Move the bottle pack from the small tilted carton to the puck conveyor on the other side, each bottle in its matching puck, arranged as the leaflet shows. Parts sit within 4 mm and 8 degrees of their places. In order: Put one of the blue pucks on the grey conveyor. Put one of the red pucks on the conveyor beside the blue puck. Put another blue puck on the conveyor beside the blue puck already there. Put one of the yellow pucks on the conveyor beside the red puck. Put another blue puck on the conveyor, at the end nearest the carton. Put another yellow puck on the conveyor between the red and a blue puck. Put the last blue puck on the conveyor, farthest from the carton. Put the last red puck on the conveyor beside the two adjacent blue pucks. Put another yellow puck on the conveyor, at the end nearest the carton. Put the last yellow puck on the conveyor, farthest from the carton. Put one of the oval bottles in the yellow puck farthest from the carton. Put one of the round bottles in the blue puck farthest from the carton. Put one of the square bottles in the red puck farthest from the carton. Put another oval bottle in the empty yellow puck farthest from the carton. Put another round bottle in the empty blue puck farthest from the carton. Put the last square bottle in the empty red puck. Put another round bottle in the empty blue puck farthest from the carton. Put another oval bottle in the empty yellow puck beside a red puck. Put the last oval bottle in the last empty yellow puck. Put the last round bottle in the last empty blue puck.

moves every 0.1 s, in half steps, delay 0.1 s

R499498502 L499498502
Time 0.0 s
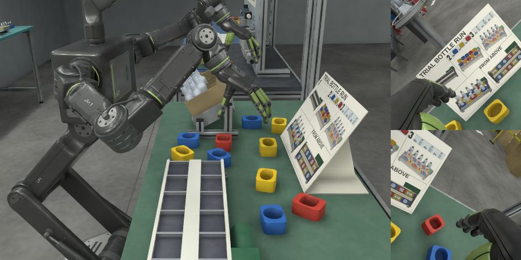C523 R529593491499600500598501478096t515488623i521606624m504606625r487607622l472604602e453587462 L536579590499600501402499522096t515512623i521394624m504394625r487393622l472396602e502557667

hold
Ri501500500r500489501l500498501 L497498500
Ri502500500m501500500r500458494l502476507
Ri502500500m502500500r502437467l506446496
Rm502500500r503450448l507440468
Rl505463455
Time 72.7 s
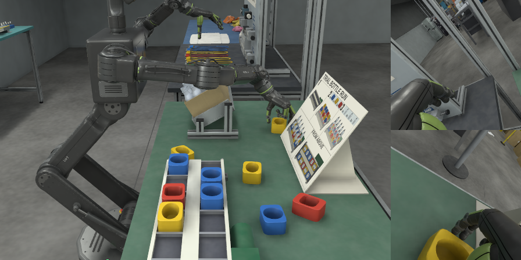C523 R584654628499600500597501475069t515505625i524588626m507589625r490540567l478539560e507589579 L518579736529595510409531471096t515512623i521394624m504394625r487393622l472396602e432579769

hold
hold
hold
Rt500511500i500489500m500488500
hold
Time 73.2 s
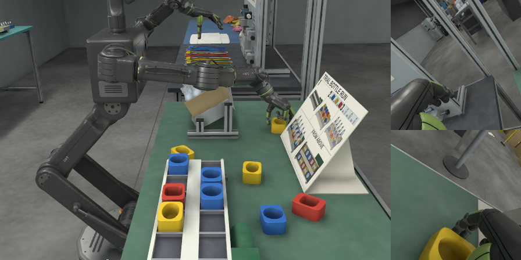C523 R584655628499600500597501475068t515505625i524588626m507588625r490540567l478539560e507590580 L517579736529595510409531471096t515512623i521394624m504394625r487393622l472396602e432579769

Rt500510500i500489500m500488500
Rt500502499i500500499m500499499r500500499
Rt501512498i499497499m500496498r500500497l501500498
Rt501522497i499493499m499492498l501500497
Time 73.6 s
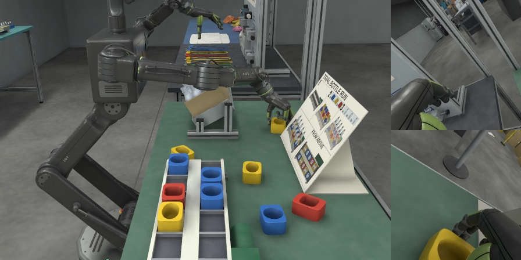C523 R584655628499600500597501475056t515510624i524581625m507581625r490540566l478539560e507590580 L517579736529595510409531471096t515512623i521394624m504394625r487393622l472396602e432579769

R497488498t501523497i499490499m499489498r500500497
R495472493t501524497i499487499m499486498r500500497l501500497
R484454482500498500500m500486497r500500497e502468468
R465440467t501524496r500500497l500500498
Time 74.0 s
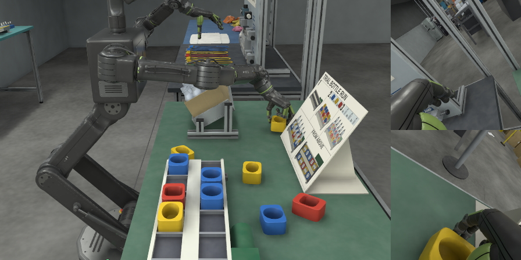C523 R583652627499600500597501475054t515512624i524581625m506580626r490540562l479539556e507589578 L518579736529595509409530471096t515512623i521394624m504394625r487393622l472396602e432579769

R447440448500496500500r500500497l500500498
R433454434
R423464423500496500500r500501497l500501498
R420472424502494501500e462474396
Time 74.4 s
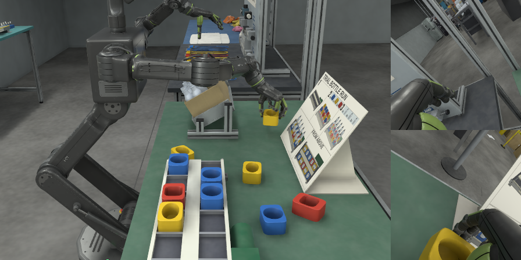C523 R571641616499600500597501478054t515512624i524580625m506580625r491540559l479539554e505581560 L517579736529595509409531471096t515512623i521394624m504394625r487393622l472396602e432579769

R419478422502494501500
R420480421499494502500r499501499l500501499
R421482419499494502500
R421480419502492501500
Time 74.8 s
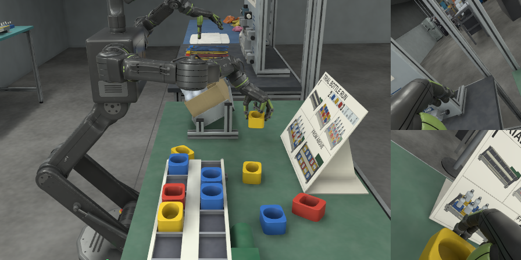C523 R554636599500600500598500482054t515512624i524580625m506580625r490541557l478541552e495577538 L517579736529595509409530471096t515512623i521394624m504394625r487393622l472396602e432579769

R422480418502492501500r500502499l500501499e424488416
R422480418499494502500e415488420
R424480416499494502500e406496425
R425482417502494501500e392500427
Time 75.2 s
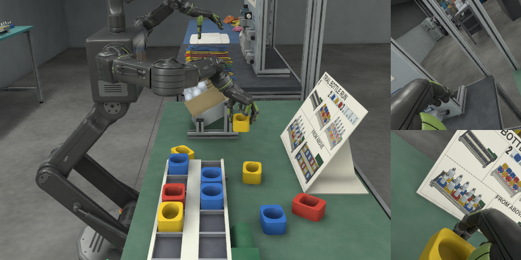C523 R537632582500600500599500487054t515512624i524580625m506580625r490543556l478542551e479575519 L517579736529595509409530471096t515512623i521394624m504394625r487393622l472396602e431578769

R429478416500494500500
R428480414499494502500
R430480414500494500500
R433478414500494500500
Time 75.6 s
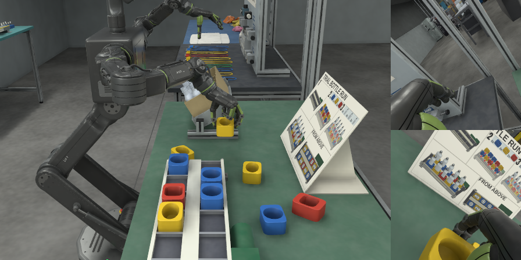C523 R521628563500600501600500492054t515512624i524580625m506580625r490543556l478542551e454576505 L517579736529595509409531471096t515512623i521394624m504394625r487393622l472396602e432579769

R436478411499494502500
R438478410
R441478410500496500500
R444478407e383530519
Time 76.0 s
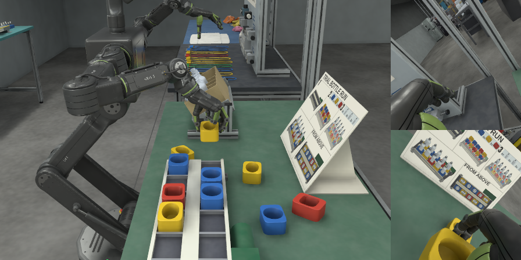C523 R507624544500600501600500495054t515512624i524580625m506580625r490543556l478542551e424580501 L517579736529595510409531471096t515512623i521394624m504394625r487393622l472396602e432579769

R448480405e402532524
R452480403
R453484401
R453490401e443518526
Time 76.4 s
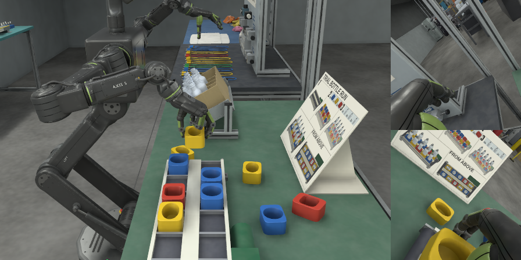C523 R495619523501600501600499496054t515512624i524580625m506580625r490543556l478542551e401587506 L517579736529595510409531471096t515512623i521394624m504394625r487393622l472396602e432579769

R453502401e454522525
R456516404
R462538419
R472562439
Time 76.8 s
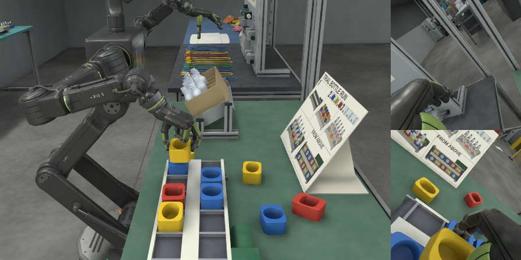C523 R485622502501600502600499496054t515512624i524580625m506580625r490543556l478542551e390590512 L517579736529595510409531471096t515512623i521394624m504394625r487393622l472396602e431578769

R484566462e487512510
R494554485499500502500e492512507
R500532497
R503512500
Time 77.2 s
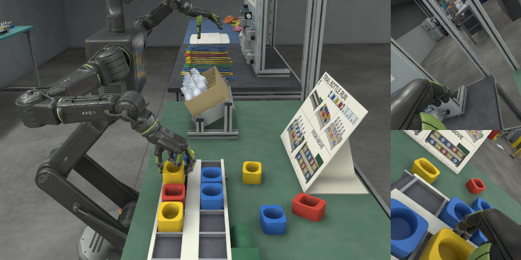C523 R481635496500600501600500497054t515512624i524580625m506580625r490543556l478542551e386593514 L517579735529595510409531471096t515512623i521394624m504394625r487393622l472396602e432579769

hold
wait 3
R503498502
R505498504
R505498504
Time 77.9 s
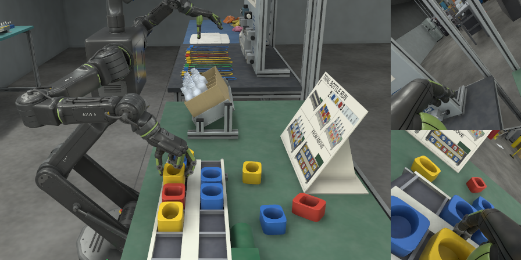C523 R481635495500600501600500497054t515512624i524580625m506580625r490543556l478542551e386593514 L517579736529595510409531471096t515512623i521394624m504394625r487393622l472396602e432578769

hold
hold
R505504504497498500500
R506510505
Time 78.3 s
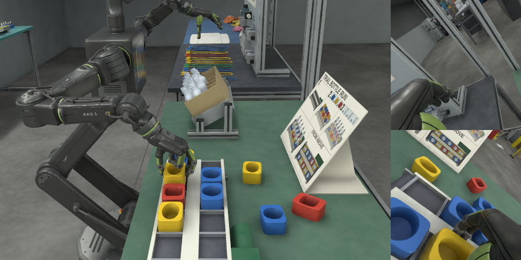C523 R482635496500600501600500497054t515512624i524580625m506580625r490543556l478542551e387593514 L517579736529595510409531471096t515512623i521394624m504394625r487393622l472396602e432578769

R506516502497500500500
R504516501
R502514501
R500510500
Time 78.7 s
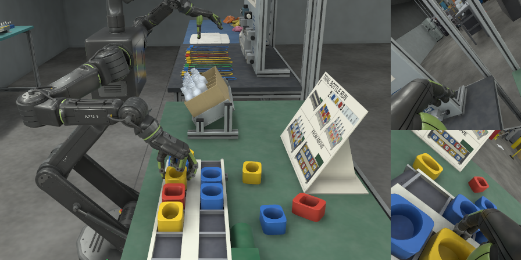C523 R483639496500600499600500497054t515512624i524580625m506580625r490543556l478542551e387592514 L517579736529595510409531471096t515512623i521394624m504394625r487393622l472396602e432578769

R501506498
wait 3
Rt501513499i500494500m500493499
Rt499500500i500499500m500499500
Rt500498500i500502500m500502500
Rt500496500i500504500m500504500
Rt500494500i500508500m500508500r500499502l500499501
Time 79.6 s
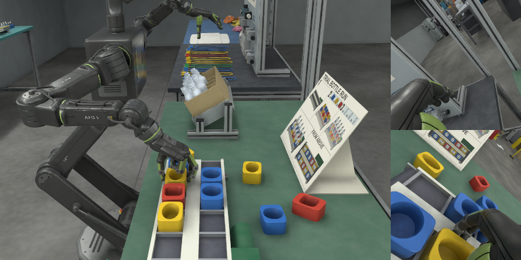C523 R483640496500600499600500497057t515510624i524581626m507581626r490543556l478542551e387592514 L517579736529595510409531471096t515512623i521394624m504394625r487393622l472396602e432578769

R502500501r500497503l500500503
Rt500498500i500503500m500504500r500499505l500499504
Rr500499503l501497504
R502490501r500500502l501498505
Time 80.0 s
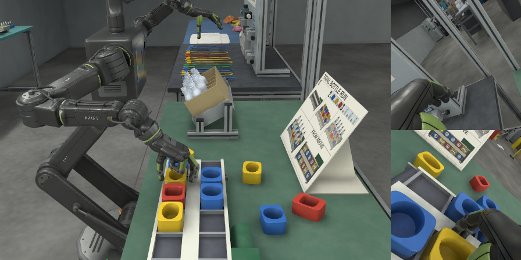C523 R483640496500600499600500497070t515504624i524589626m507589626r490541559l478541554e387592514 L517579736529595510409531471096t515512623i521394624m504394625r487393622l472396602e432578769

R503478500r500500502
R506464502r500500502
R514454508r500500502l500500502e511498493
R533456523r500500502e525496484
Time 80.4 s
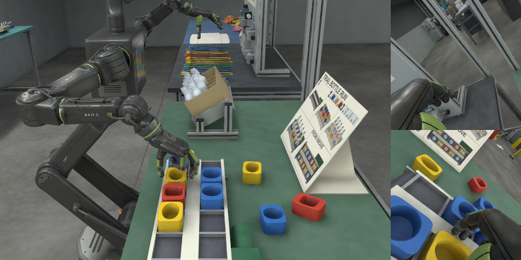C523 R483636496500600499600500497069t515505624i524588626m507589626r490541562l478539558e387592514 L517579736529595510409531471096t515512623i521394624m504394625r487393622l472396602e432578769

R556468542500498500500r500500502e544486474
R576478555r500500502e563480466
R582482560500498500500e573480466
R584484562r500499501e579476468
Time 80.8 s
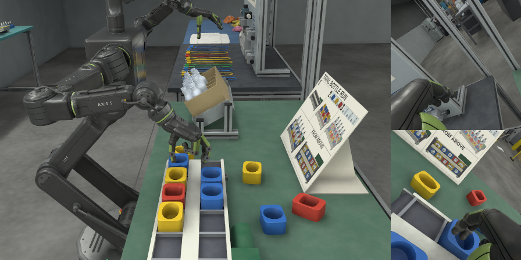C523 R494629504500600499600500498069t515505624i524588626m507589626r490541565l478539560e396589509 L517579736529595510409531471096t515512623i521394624m504394625r487393622l472396602e432579769

R584484562500498500500e586474472
R583486563
R581484559501498498500
R567488548
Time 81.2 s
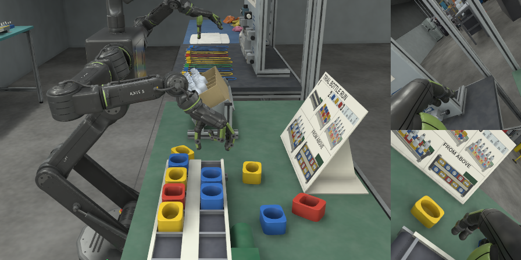C523 R512625518499600499600501499069t515505624i524588626m507589626r490540566l478539560e415584502 L517579736529595510409531471096t515512623i521394624m504394625r487393622l472396602e432579769

R545490533
R523494519
hold
hold
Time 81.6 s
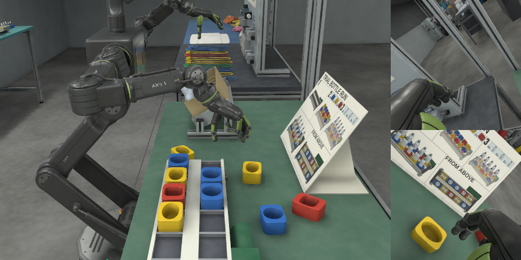C523 R523624525500600500600500500069t515505624i524588626m507589626r490540566l478539560e427580501 L517579736529595510409531471096t515512623i521394624m504394625r487393622l472396602e432579769

hold
hold
hold
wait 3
B500498500
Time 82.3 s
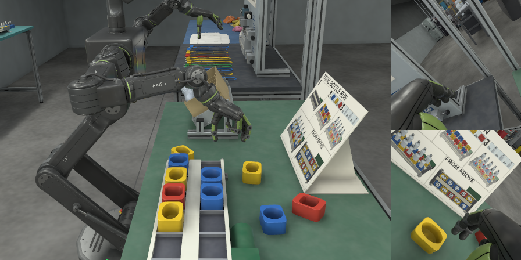C523 R523624526500600500600500500069t515505624i524588626m507589626r490540566l478539560e427580501 L517579736529595510409531471096t515512623i521394624m504394625r487393622l472396602e432579769

B499491500
B497481500
R498502493 B495472500
B494463501
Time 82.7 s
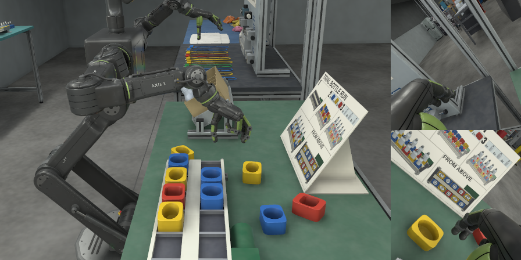C523 R522623521500600499600500500069t515505624i524588626m507589626r490540566l478539560e426580497 L516579732529595509409530471096t515512623i521394624m504394625r487393622l472396602e431579766

B493455501
B492448501
B491443500
B491439500
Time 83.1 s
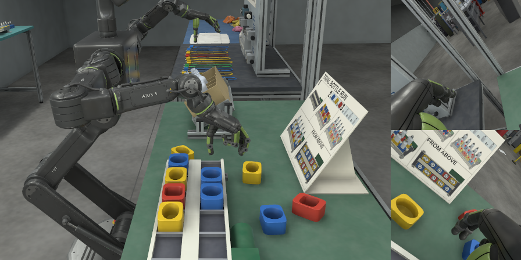C523 R518624500500600499600500500069t515505624i524588626m507589626r490540566l478539560e423580479 L512579710529595510409531471096t515512623i521394624m504394625r487393622l472396602e427578747

B490436501
B490436501
B490437500
B491440500
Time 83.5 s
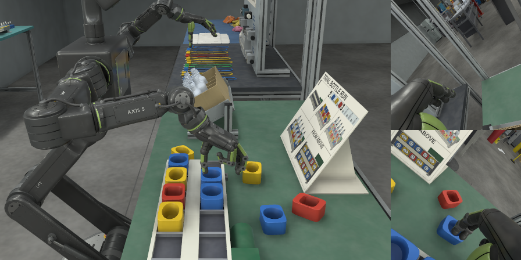C523 R513624472500600500600500500069t515505624i524588626m507589626r490540566l478539560e418580451 L507579683529595510409531471096t515512623i521394624m504394625r487393622l472396602e422579720

B491443501
B492448501
B493455500
B494463500
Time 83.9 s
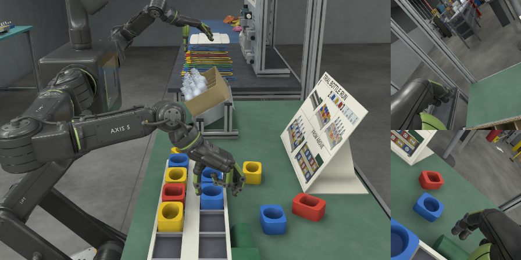C523 R509624448500600500600500500069t515505624i524588626m507589626r490540566l478539560e413580426 L502578658529595510410531470096t515512623i521394624m504394625r487393622l472396602e417579695

B495472500
B497482501
B499491500
hold
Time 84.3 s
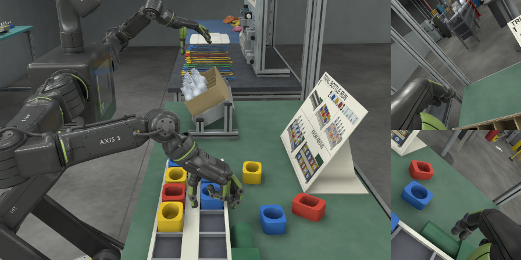C523 R506624438500600500600500500069t515505624i524588626m507589626r490540566l478539560e411580414 L499578648529595510410531470096t515512623i521394624m504394625r487393622l472396602e414579682

hold
hold
hold
R508494503 L500498497
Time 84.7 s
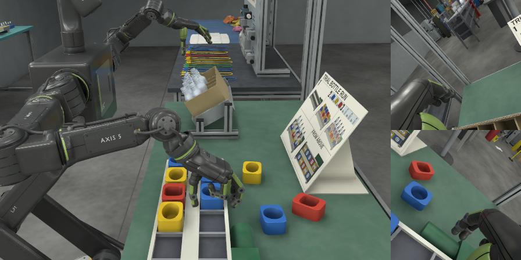C523 R507624438500600499600500500069t515505624i524588626m507589626r490540566l478539560e411580413 L500579648529595510410531470096t515512623i521394624m504394625r487393622l472396602e414579681

R522490515
R542496534
R561506549
R575516557
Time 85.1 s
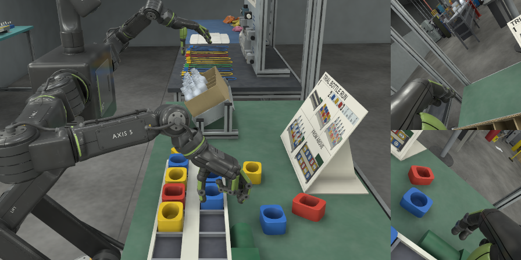C523 R513623443500600500600500500069t515505624i524588626m507589626r490540566l478539560e417579413 L500579648529595510410531470096t515512623i521394624m504394625r487393622l472396602e414579681

R579520558500498500500
R578522559
R578522559501498498500
R576526558e590494538
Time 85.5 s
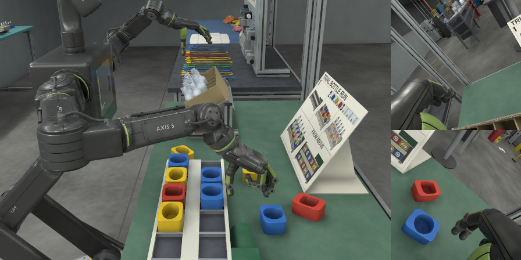C523 R530628456499600500600501501069t515505624i524588626m507589626r490540566l478539560e437576417 L500579648529595510410531470096t515512623i521394624m504394625r487393622l472396602e414579681

R573534556500498497500e580494541
R559548544
R539560528500498500500
R517552514
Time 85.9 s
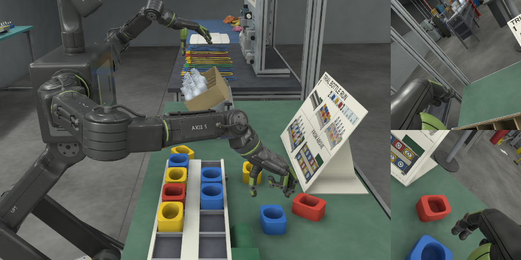C523 R545637466500600500600500503069t515505624i524588626m507589626r490540566l478539560e455576426 L500579648529595510409530470096t515512623i521394624m504394625r487393622l472396602e414579681

R505538504
R498516499
hold
hold
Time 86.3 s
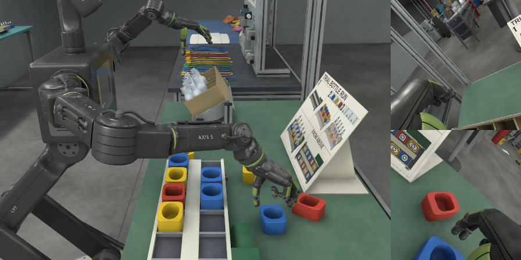C523 R547644467500600500600500503069t515505624i524588626m507589626r490540566l478539560e459579428 L500579648529595510410531470096t515512623i521394624m504394625r487393622l472396602e414579681

hold
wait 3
R500508497
R500518497
R500536497
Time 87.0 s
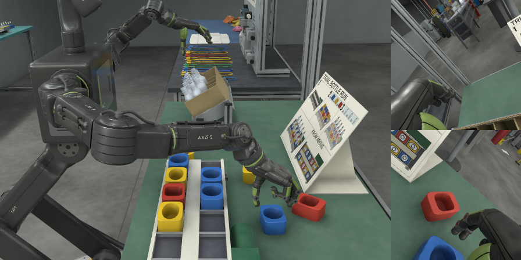C523 R547644467500600500600500503069t515505624i524588626m507589626r490540566l478539560e459579428 L500579648529595510410531470096t515512623i521394624m504394625r487393622l472396602e414579681

R501546498502502501500
R500540500
R498526499
hold
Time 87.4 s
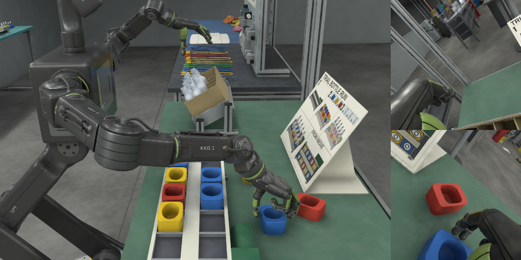C523 R547653467499600500600501503069t515505624i524588626m507589626r490540566l478539560e460583429 L500579648529595510410531470096t515512623i521394624m504394625r487393622l472396602e414579681

hold
hold
Rt500512500i500489500m500488500
hold
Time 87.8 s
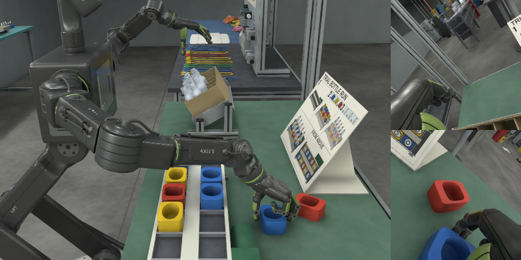C523 R547655467499600500600501502068t515505624i524588626m507588626r490540566l478539560e460584429 L500579648529595510410531470096t515512623i521394624m504394625r487393622l472396602e414579681

Rt500511500i500490500m500488500
Rt501503500i499500500m500498499
Rt501512499i499496499m499495498r500501498l501500498
R498500499t502522497i499492499m499491497r500500497
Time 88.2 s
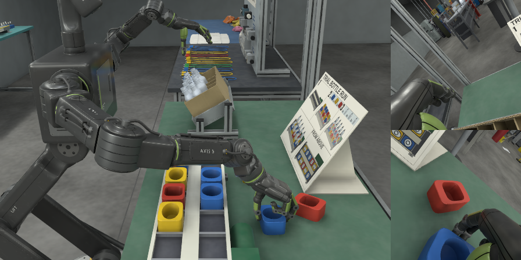C523 R547655467499600500600501502056t515510625i524581626m507581626r490540566l478539560e460584429 L500579648529595510410531470096t515512623i521394624m504394625r487393622l472396602e414579681

R498490499t501524496i499489498m500489497r500500497l501501497
R497474500t501525496i499487498m500487497r500500497
R488450493t501524496r500500497l501500497e484474488
R471428482r500500497l500500498
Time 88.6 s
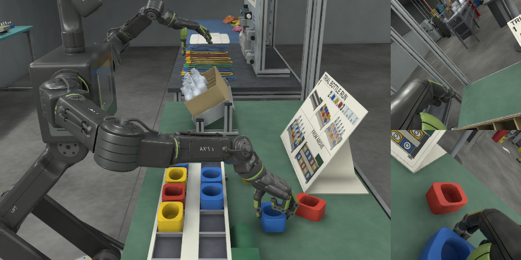C523 R547652467499600500600501502054t515512625i524581625m506581625r490540562l479540556e460583429 L500579648529595510409531470096t515512623i521394624m504394625r487393622l472396602e414579681

R453418473500502500500r500500497l500500498
R436422465r500501497l500500498
R427426457500502500500
R419434454r500501498l500501498
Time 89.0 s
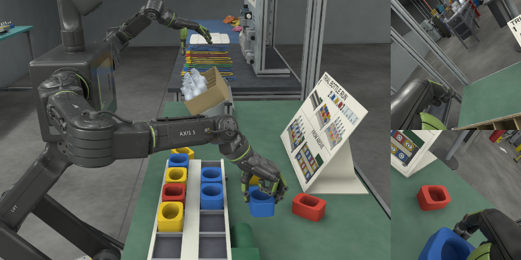C523 R536635460500600500600500501054t515512625i524581625m506581625r490541558l479540554e449577422 L500579648529595510410531470096t515512623i521394624m504394625r487393622l472396602e414578681

R418442452500502500500
R415450450
R411458448499502502500t501524496r499501499l500501499
R409470448
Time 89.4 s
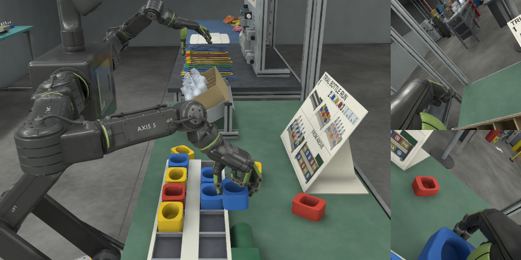C523 R518623450500600500600500500054t515512625i524581625m506580625r490541557l478541552e428576415 L500579648529595510410531470096t515512623i521394624m504394625r487393622l472396602e414578681

R407480447502502501500e393526494
R405492445502502501500e389534504
R405506445e393536512
R410518446499502502500e390538520
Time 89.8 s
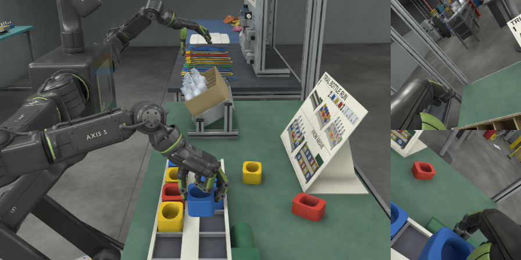C523 R497620438500600500600500498054t515512625i524581625m506581625r490542556l478542551e405582413 L500579648529595510410531470096t515512623i521394624m504394625r487393622l472396602e414579681

R419534451
R434552461502502501500
R456558475
R480548489
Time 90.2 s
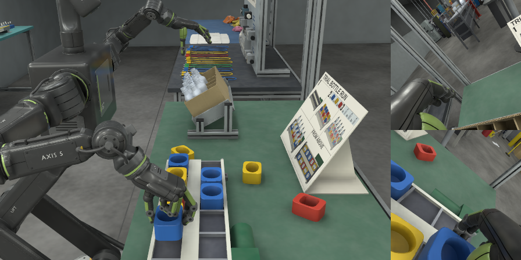C523 R480629429500600501600500497054t515512625i524581625m506580625r490542556l478542551e384588419 L500579648529595510410531470096t515512623i521394624m504394625r487393622l472396602e414579681

R497530498
hold
hold
hold
